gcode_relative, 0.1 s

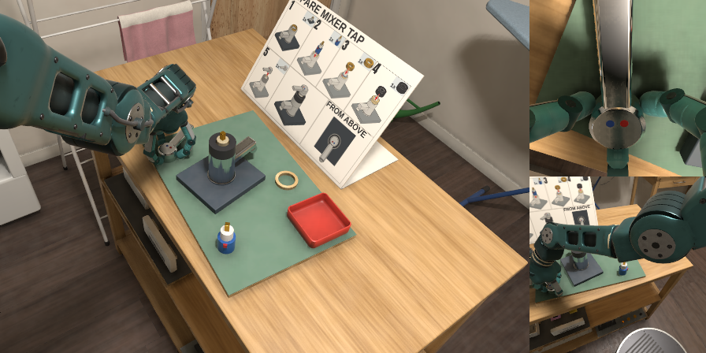R 516 258 28, 0 0 -100, -38 -92 0, 39, tips 0 -29 152, 25 14 153, -23 13 153. Base. Camera 24 -325 778, 57 36 -73, 62 -78 9

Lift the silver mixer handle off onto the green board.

G91 G1 X0.3 Y-0.2 Z1.0 A0.0 B0.0 C0.0 S43.1
M100 (thumb) 0.0 -2.6 0.1
M100 (index) 2.2 1.4 0.1
M100 (middle) -3.1 1.3 0.1
